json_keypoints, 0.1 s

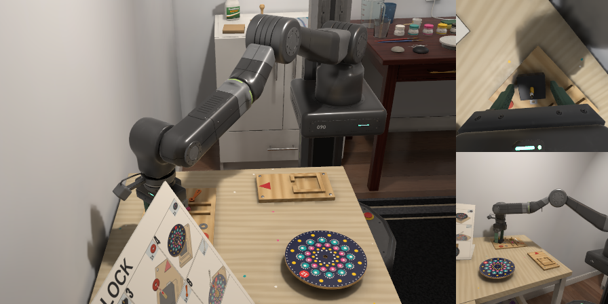R 643 -509 28, 0 0 -100, -67 -74 0, 76. Camera 1432 -363 686, -86 -1 -51, 1 100 -3
{"arm": {"points": [643.3, -509.5, 148.4, 675.3, -473.6, 28.4, 610.5, -544.5, 28.4]}}

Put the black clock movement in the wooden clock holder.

{"arm": {"points": [643.4, -509.4, 148.4, 666.2, -483.6, 28.4, 619.8, -534.3, 28.4]}}
